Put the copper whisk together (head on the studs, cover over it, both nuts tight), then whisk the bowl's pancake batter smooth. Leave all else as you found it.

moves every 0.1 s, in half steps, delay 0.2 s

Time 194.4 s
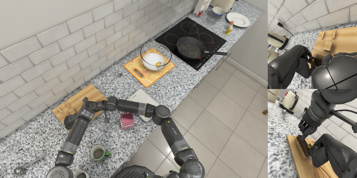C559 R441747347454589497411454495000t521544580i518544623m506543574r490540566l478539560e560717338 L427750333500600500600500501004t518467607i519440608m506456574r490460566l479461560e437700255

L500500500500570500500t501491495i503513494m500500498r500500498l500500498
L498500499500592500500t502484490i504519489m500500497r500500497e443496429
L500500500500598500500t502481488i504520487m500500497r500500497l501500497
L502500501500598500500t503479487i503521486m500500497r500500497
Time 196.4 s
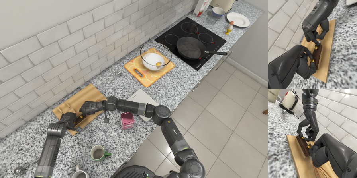C559 R441747347454589497411454495000t521544580i518544623m506543574r490540566l478539560e560717338 L426750333500600500496500400003t516466606i519441608m507455563r490458556l478459551e421705231

L501500498498432499500t500503500i500497500
L503498499500410500500t500503500i499495500m500501504r500501502l501502502
L502498501502404501500t501502500m500501506r500502506l501503503
L504498501502402501500i499499499m500500506l500502505
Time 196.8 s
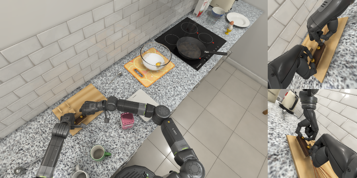C559 R441747347454589497411454495000t521544580i518544623m506543574r490540566l478539560e560717338 L426750332500600499533499405009t516469606i518436608m507456564r490458557l478459552e421704232

L504498501500402500500m500500506
L504498501498402499500t500501500m500500505r500500502l500500503
L504500499498400499500m500500504r500500502e552492575
L504500499497400501500r500500502l501500502
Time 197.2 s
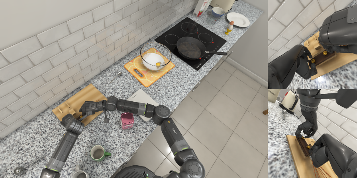C559 R441747347454589497411454495000t521544580i518544623m506543574r490540566l478539560e560717338 L426749333500600500583500444010t517471606i517435607m507456572r490460562l478461557e426703242

L504498499499404502500r500500502e564490575
L504500499500434500500r500500502l500500502
L502500501500468500500
L500500500498492499500
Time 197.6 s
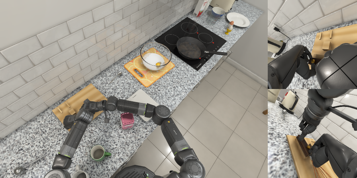C559 R441747347454589497411454495000t521544580i518544623m506543574r490540566l478539560e560717338 L427749332500600501600500501011t517471606i517435607m507456574r491460565l479461559e437701255

hold
hold
hold
L502500501500502500500t500495500i500505500
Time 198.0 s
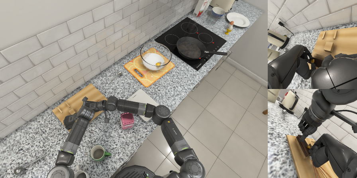C559 R441747347454589497411454495000t521544580i518544623m506543574r490540566l478539560e560717338 L427750332500600500600500504011t517471606i517435607m507456574r490460566l478461560e438701256

L502502501500504500500
L502502501500506500500i500505500
L502502501500506500500i500505500
L502500501500506500500t500499500i500499500
L502500501500510500500t500501500i500501500
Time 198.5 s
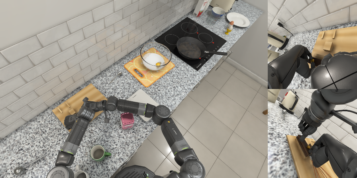C559 R441747347454589497411454495000t521544580i518543623m506543574r490540566l478539560e560717338 L427750333500600500600500501004t517466606i518440608m507456574r490460566l478461560e437701255

L500500500500538500500t501495497i502508496m500500499r500500499l501499499
L500500500500572500500t502487492i503516491m500500497r500500497l501500497
L500500500500592500500t503481488i505521486l501500497e441496429
L500500500500598500500m500500497r500500497
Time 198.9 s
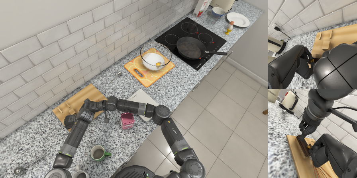C559 R441747347454589497411454495000t521544580i518543623m506543574r490540566l478539560e560717338 L427750333500600500598500478003t518466606i520441608m507456573r491460565l479461558e433702250

L501500503500598500500t503479487i503521486m500500497r500500497l501500497
L500500500500596500500m500500497
L500500500501596498500m500500497r500500497l500500498e469508444
L501502503500596500500m500500497r499500497l500500498
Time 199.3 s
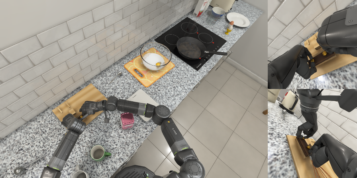C559 R441747347454589497411454495000t521544580i518543623m506543574r490540566l478539560e560717338 L427750333499600500564500423003t518466606i518440608m507456569r491460561l480461555e423702237

L501502503500596500500
L501500503500590500500m500500497r500499498l500499498
L501500503500562500500
L502500501500530500500
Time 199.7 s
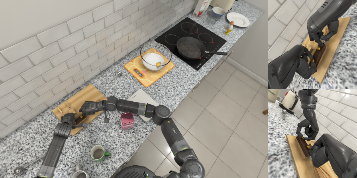C559 R440747347454589497411454495000t521544580i518543622m506543574r490540566l478539560e560717338 L427750333500600500507500400003t519466607i518440609m507456565r490460558l479461552e421705231

Lm500499498r499499499l500499499
L504502499500502500500
hold
Lt499480486i505522484r500498499l500499500
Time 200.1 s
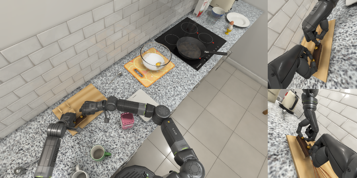C559 R440747347454589497411454495000t521544580i518543622m506543574r490540566l478539560e560717338 L426750333500600501494501400003t521466607i518440609m507455562r490459557l478459551e421706231

L502498501
hold
hold
hold
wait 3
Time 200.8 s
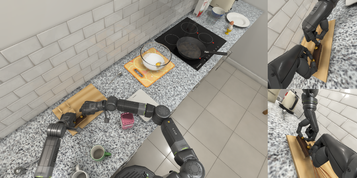C559 R440747347454589497411454495000t521544580i518543622m506543574r490540566l478539560e560717338 L426750333500600501494501400003t520466607i518440609m507455562r490457556l478458551e421706231

hold
L502500501500498500500t499484491i504518489
Lt499494497i501507497
L502500501498496499500t500501500i500499500
L502500501498490499500t500502500
L503500499498462499500t500502500i500497500e499506496
L503500499500432500500t500503500e503520503
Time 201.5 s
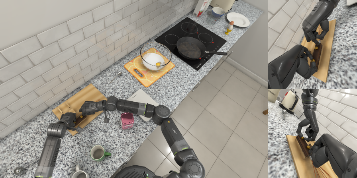C559 R440747347454589497411454495000t521544580i518543622m506543574r490540566l478539560e560717338 L427750333500600500496500400004t520466607i518440609m507455562r490457556l478458551e421706232

L501498498499406502500t500504500i499494500m500501502r500501501l500501501
L503498499499392502500t498503500i499496499m500501506r500501502l500500503
L503496499499384502500i500498499m500500507r500502506l500501503
L504498501502380501500m500500506r500501504l501503504
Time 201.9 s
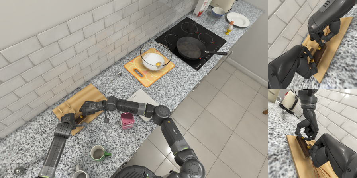C559 R440747347454589498411454495000t521544580i518543622m506543574r490540566l478539560e560717338 L427750333500600499541499409010t520470607i517435609m507456564r490458557l478459552e422707234

L502496501501404503500t499500500m500500506l501502505
L502498501499446502500r500502503l500500503
L500498500497480501500l500499503
Lr500501503
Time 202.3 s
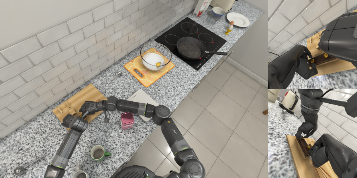C559 R441747347454589497411454495000t521544580i518543622m506543574r490540566l478539560e560717338 L427749333500600501590500456011t518471607i518434608m507456572r490459561l478461557e429707245

Li500501500
Lr500499501l501501501
Lr500499501
L500500500t500497500i500503500r500499501
L502502501500502500500t500495500i501505500
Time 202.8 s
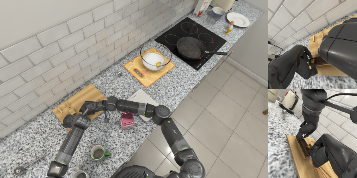C559 R441747347454589497411454495000t521544580i518543622m506543574r490540566l478539560e560717338 L427749332500600500592500460010t518471607i518435608m507456574r490460565l479461560e430707246

L502504501500504500500i501505500
L502504501500506500500i501505500
L500502500500506500500i499500500
Lt500500498i500504498
L502500501500508500500t501491494i502511493m500500498r500499498l500500498
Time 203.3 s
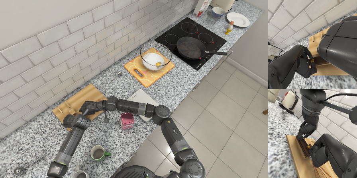C559 R441747347454589497411454495000t521544580i518543622m506543574r490540566l478539560e560717338 L427750333500600500591500458004t518466607i519440608m507456574r490460566l479461560e429707245

L502500501500530500500t502484490i504518489m500500497r500500497
L502500501500554500500t502481489i504520487m500500497r500500497l501500497
L502500501500568500500t502480488i505521486m500500497r500500497
L501500503500572500500t500480488m500500497r500500497l501499497e472502456
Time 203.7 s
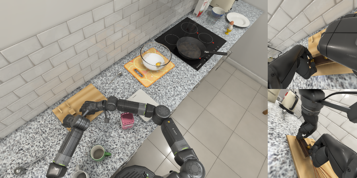C559 R441747347454589497411454495000t521544580i518543622m506543574r490540566l478539560e560717338 L427750332500600500585500447003t519466606i518440608m507456571r490460564l479461558e427708241

L501500503500572500500m500500497r500500497
L503500503500568500500i505522485m500500497r500500497l500500498
L504500501500546500500m500500497r500499497l500500498
L504502501501522498500
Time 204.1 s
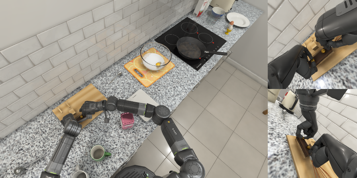C559 R441747347454589497411454495000t521544580i518543622m506543574r490540566l478539560e560717338 L427750333499600500552500414003t521466606i518440608m507456567r490460560l479460555e422708234

Lm500500497r499499498l500499498
L504502501500502500500
hold
L502498501500500500500t497480486m500499499r500499499l500499499
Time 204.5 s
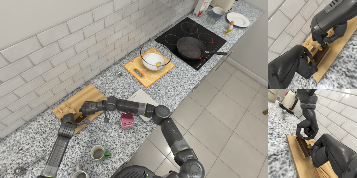C559 R440747347454589497411454495000t521544580i518542622m506543574r490540566l478539560e560717338 L427750333500600500538500408003t522466607i518441609m507456564r490459557l479460552e422709233

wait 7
L504500501t498485491i504517489r500499500
L504502499499498502500t499495498i501505498r500499500
L504502499497496501500t500501500i500499500r500501500
L504502501498496499500t500502500r500501500
L504502501498496499500t500503500i500498500
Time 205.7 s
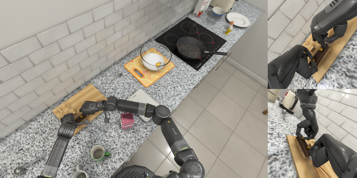C559 R440747347454589497411454495000t521544580i518542622m506543574r490540566l478539560e560717338 L427750333500600501539501408004t522466607i518440609m507455562r490457556l478459551e422709233

R506526500 L500496500t500503500i499497500
R506496500501500498500 L497466497502502501500t499506500i499493500m500501502r500500502l500501501
R506460502500500500500 L492436493506508502500t497508500i499490499m500501507r500500504l500501503
R509436505 L479432481516516503500t496506500i499493499m500502507r500501503
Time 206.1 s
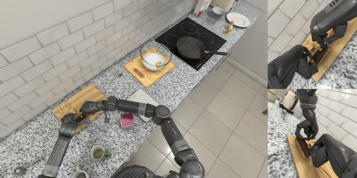C559 R441747347454589497411454495000t521544580i518543622m506543574r490540566l478539560e560717338 L427749333500600500541500409008t522469607i518437609m507455563r490458556l478459551e422708233

R515426507i498505503 L469450465523520505500i500497500m499501507r500501506l501501506
R525444514i498509505 L459472456528522505500m499500505l501501504
R527454521501502498500i498508504 L457480457530522505500i500501500r500500504l501501504
R521466519498512493500e512462508 L456484461530522505500m500499502r500500502l500500502
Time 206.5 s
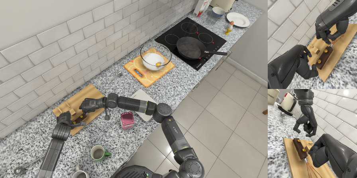C559 R442737349454589497411454496000t521544580i518541622m506543574r490540566l478539560e563712340 L422739329498599511531511405018t518476607i517429608m506457571r490460562l479461557e417708222

R510476507495522488500i500503501e503446505 L456484461530522505500t499500500r500500502e484510417
R496484492493530483500 L456486459530522505500e489510421
R487492481493532481500 L456484459530522505500
R481498475494534479500 L458486460530522505500
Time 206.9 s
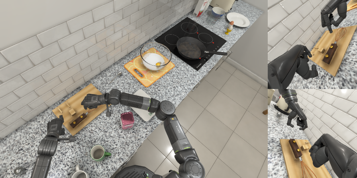C559 R446731352459591500409459505000t521544580i517547624m506543574r490540566l478539560e564703341 L413735322498595531515531406018t517476607i517430608m506456574r490460566l479461559e414710205

R478502476493534481500 L457486463528520505500
R478502476491536481500 L470490474520512504500
R478502476491534481500
R478500476491534481500
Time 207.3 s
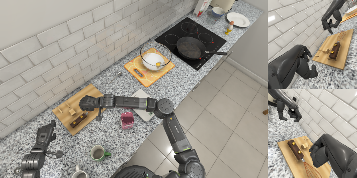C559 R442731348472596503408472527000t521544580i518548625m506543574r490540566l478539560e556695338 L405733315500587549502549413018t517476607i517430608m506456574r490460566l479461559e414713194

R478502476493534481500
R478502476494536479500e432468456
R479502474494534479500
R479500474494534479500
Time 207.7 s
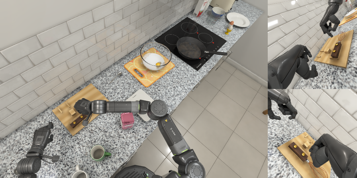C559 R438732343485599503414486549000t521544580i518548625m506543574r490540566l478539560e544689331 L404732315500586550501550414018t517476607i517430608m506456574r490460566l479461559e414714194

R480502477493532481500
R488500486495522488500
hold
R504498499
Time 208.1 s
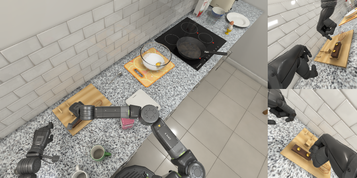C559 R433732339499600500426499567000t521544580i518548625m506543574r490540566l478539560e532687322 L404733315500586550501550414018t517476607i517430608m506456574r490460566l479461559e414713194

hold
hold
hold
hold
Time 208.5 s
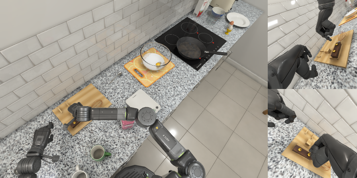C559 R433732338500600500427500568000t521544580i518548625m506543574r490540566l478539560e531687321 L404732315500586550501550414018t517476607i517430608m506456574r490460566l479461559e414713194

hold
hold
R506498502 L504496499
L507496498
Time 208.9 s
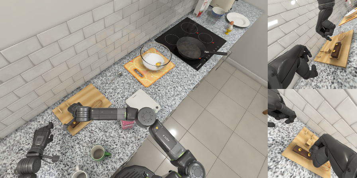C559 R433732338500600500427500568000t521544580i518548625m506543574r490540566l478539560e531687321 L404733315500586550501550414018t517476607i517430608m506456574r490460566l479461559e414713194

hold
hold
hold
hold
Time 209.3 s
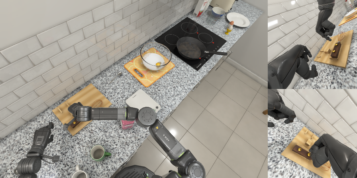C559 R433732339500600500427500568000t521544580i518548625m506543574r490540566l478539560e532687322 L404732315500586550501550414018t517476607i517430608m506456574r490460566l479461559e414713193

Rt500500508i499509502m500500504r500500501
Rt498492529i499527505m499503521r500498513l500498505
Rt496468542i501545502m498525542r499507537l500501527
Rt495450532i503543498m498549543r498544552l497525546
Rt497456513m499556526r498561539l493560537
Rt498473500i503515496m500533509r499550515l494559514
